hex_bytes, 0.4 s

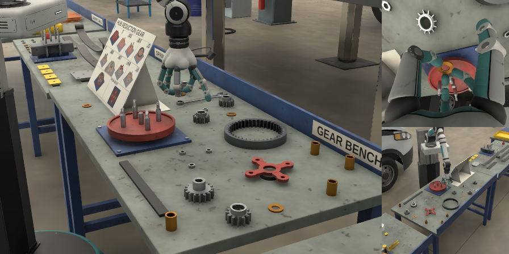R -41 469 1465, 0 100 -1, -68 -1 -73, 28, tips 0 -22 133, 89 -29 145, 13 18 133, -13 18 132, -89 -29 146. Base. Camera 584, -1 37 93, 100 2 0

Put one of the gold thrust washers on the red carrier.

6E5B0C7A681D7E7BF7EAA8007F38008008008008008008007FF80C80D800800800800800800
